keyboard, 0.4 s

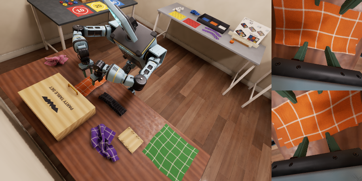R -233 949 896, 14 98 -12, -71 2 -70, 50. L -155 947 817, -15 98 11, 66 1 75, 50. Base. Camera 1005, 15 76 63, 98 -19 0

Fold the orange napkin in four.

R> d1 f28 s4 q2 L> a1 f28 w4 e1
